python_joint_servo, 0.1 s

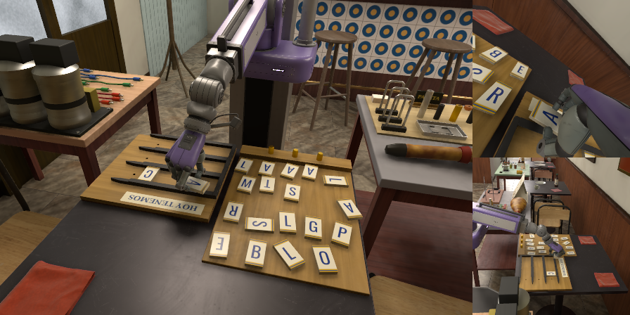R joints 0 76 18 -8 -39 13, 646 -4 55, 0 0 -100, 99 -16 0, 14, tips 17 23 105, 17 71 105, 7 33 76, -8 29 69, -17 31 61. Torso joints 619. Base. Camera 1177 249 545, -80 -21 -57, -28 96 3
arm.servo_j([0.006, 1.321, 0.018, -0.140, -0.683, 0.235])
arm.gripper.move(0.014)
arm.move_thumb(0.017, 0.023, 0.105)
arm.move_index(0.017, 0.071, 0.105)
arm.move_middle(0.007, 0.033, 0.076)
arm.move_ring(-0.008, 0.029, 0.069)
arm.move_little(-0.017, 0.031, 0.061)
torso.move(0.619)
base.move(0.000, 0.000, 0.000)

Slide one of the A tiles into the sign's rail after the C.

arm.servo_j([0.025, 1.323, 0.019, -0.287, -0.720, 0.471])
arm.gripper.move(0.000)
arm.move_thumb(0.017, 0.025, 0.104)
arm.move_index(0.018, 0.067, 0.104)
arm.move_ring(-0.008, 0.029, 0.068)
arm.move_little(-0.016, 0.031, 0.062)
